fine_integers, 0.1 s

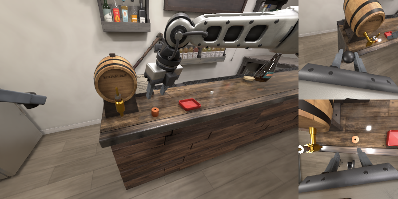R 440 -146 161, 31 12 -94, 26 -96 -3, 54. L 391 181 226, 66 -37 -66, -50 -87 -1, 32. Base. Head -17 33. Camera 125 -25 350, 80 -24 -54, -29 -96 0
43956,-14633,16099,-29973,-3892,-5037,5426,39130,18128,22609,25908,-6946,11845,3237,0,0,0,-2909,5749

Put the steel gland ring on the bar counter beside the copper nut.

42288,-12822,18685,-29116,-4665,-6979,4026,39120,18099,22641,25922,-6940,11855,2262,3,1,0,-2901,5745
